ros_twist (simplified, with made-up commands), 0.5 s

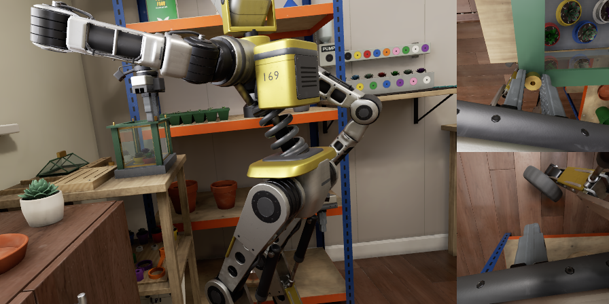R -24 -270 528, -9 11 -99, 64 77 3, 0. L 298 180 1006, 0 0 -100, 40 -92 0, 22. Base. Camera -469 763 1033, 63 -76 -17, -77 -62 -10

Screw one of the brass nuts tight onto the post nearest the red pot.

right_twist: {linear: {x: 0.000, y: 0.000, z: 0.000}, angular: {x: 0.00, y: 0.00, z: 0.00}}
right_gripper: {position: 0.000}
left_twist: {linear: {x: -0.001, y: 0.002, z: 0.000}, angular: {x: -0.01, y: 0.00, z: -0.48}}
left_gripper: {position: 0.000}
cmd_vel: {linear: {x: 0.000, y: 0.000}, angular: {z: 0.000}}
